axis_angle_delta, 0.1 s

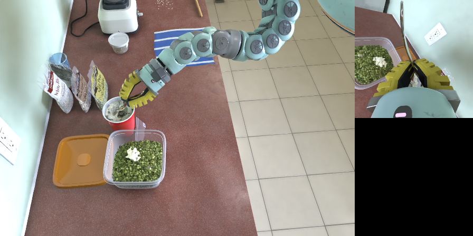R 377 457 217, 26 87 -41, 70 12 70, 0. Camera -25 715 802, 37 -42 -83, -76 -65 -2

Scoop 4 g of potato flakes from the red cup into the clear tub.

position: 0.0 0.0 0.0; rotation: 0.10 -0.21 -0.97 0.2
